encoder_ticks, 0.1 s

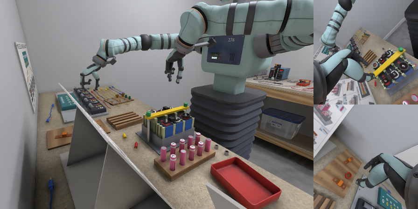R joints 78 49 -74 64 82 -63 62, 667 -264 196, 0 0 -100, 100 -9 0, 23, tips 13 15 104, 13 64 105, 5 37 63. L joints 84 54 -71 100 131 -68 -14, 444 54 272, 0 0 -100, 0 100 0, 18, tips 13 -18 104, 13 -60 106, 5 -37 63. Torso joints 351. Base. Camera 822 482 378, -54 -77 -34, -82 57 2
2932,2611,1200,2773,2986,1331,2748,23,13,15,104,13,64,105,5,37,63,3002,2663,1242,3183,3543,1278,1890,18,13,-18,104,13,-60,106,5,-37,63,351,0,0,2048

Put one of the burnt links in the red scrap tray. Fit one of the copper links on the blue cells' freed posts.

2901,2612,1274,2791,2955,1288,2752,23,13,15,104,13,64,105,5,36,62,2980,2658,1288,3191,3525,1244,1920,17,13,-18,105,13,-60,106,5,-36,62,329,0,0,2048
